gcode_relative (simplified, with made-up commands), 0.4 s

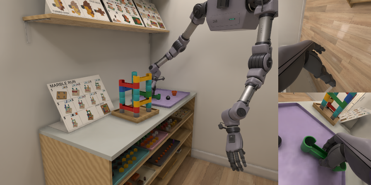R 219 -577 769, 0 0 -100, 88 47 0, 26, tips 15 25 124, 22 66 125, 5 66 126, -11 40 66, -27 38 59. L 323 352 661, -40 37 -84, -91 -28 31, 96, tips 15 12 123, 26 -105 124, 5 -106 125, -16 -106 122, -40 -102 103. Base. Camera 1189 841 1224, -49 -84 -24, -86 51 0

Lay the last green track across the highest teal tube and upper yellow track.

T1 G91 G1 X0.1 Y0.4 Z0.1 A0.0 B0.0 C0.0 S8.7
T1 M100 (thumb) 0.9 9.0 -2.1
T1 M100 (index) -0.4 -3.8 -1.2
T1 M100 (middle) 0.0 -4.1 -1.5
T1 M100 (little) 0.2 -0.1 -1.0
